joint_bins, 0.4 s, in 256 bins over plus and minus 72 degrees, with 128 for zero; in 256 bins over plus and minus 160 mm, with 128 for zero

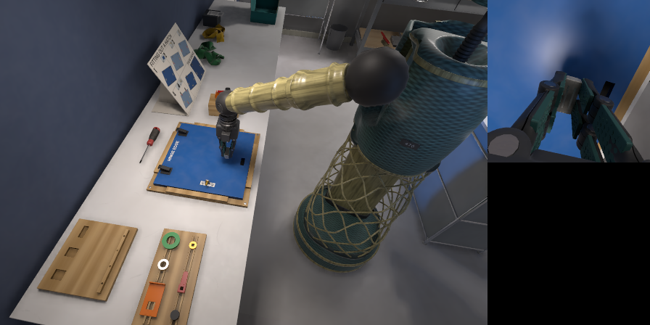R joints 120 -5 -62 123 75 -54 53, 460 -601 85, 1 0 -100, -36 93 0, 19. Torso joints 675. Base. Camera 1074 -224 873, -58 -28 -77, -49 87 5

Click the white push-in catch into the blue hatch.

129 128 128 132 130 129 124 1 129 128 128 128
